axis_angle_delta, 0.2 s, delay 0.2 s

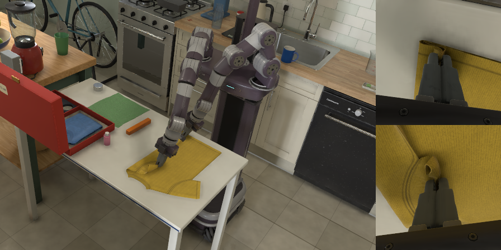R 597 10 830, 24 -14 -96, 0 99 -14, 5. L 315 -47 827, 1 -34 -94, 0 94 -34, 4. Base. Camera 1722 818 2048, -70 -43 -58, -59 80 12

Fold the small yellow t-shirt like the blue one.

right position: -0.1 0.5 -0.6; rotation: -0.53 -0.65 0.54 0.3; gripper: 0.6
left position: 0.0 0.2 -0.2; rotation: -0.78 -0.62 0.09 0.3; gripper: 0.0
base: 0.0 0.0 0.0
